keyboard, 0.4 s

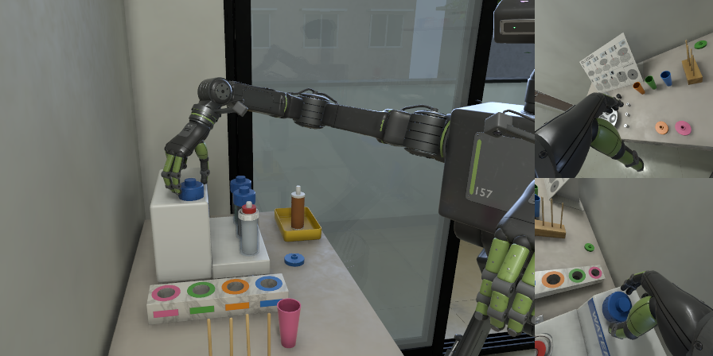R -178 321 923, 1 100 1, -65 1 -76, 65, tips 15 7 125, 23 88 126, 7 87 125, -10 40 65, -22 39 59. L 279 277 415, 0 100 0, 79 0 61, 96, tips 15 12 123, 21 -106 124, 4 -106 125, -13 -107 122, -28 -104 102. Base. Camera 553, 0 32 95, 100 0 0

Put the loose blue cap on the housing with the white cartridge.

R> f11 thumb 0 -2 0 middle 0 1 0
